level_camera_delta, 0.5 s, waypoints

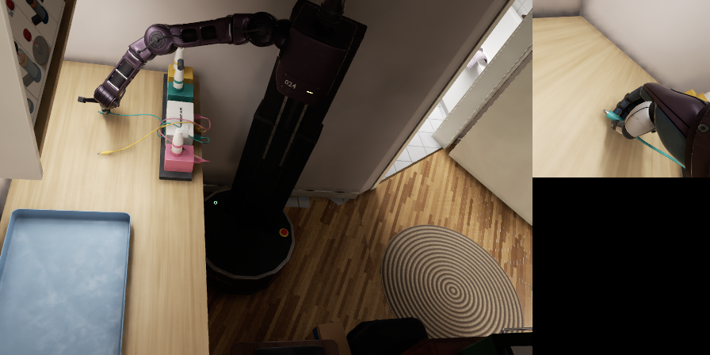R -280 1263 1189, -6 100 0, -4 0 100, 6, tips 14 31 103, 20 50 105, 5 50 104, -8 35 48, -18 35 43. Base. Camera 1290, 19 77 61, 97 -24 0

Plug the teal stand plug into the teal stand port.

R501449500500500500494t502516494i499491497m500493497r500500500l500500500 B500500500
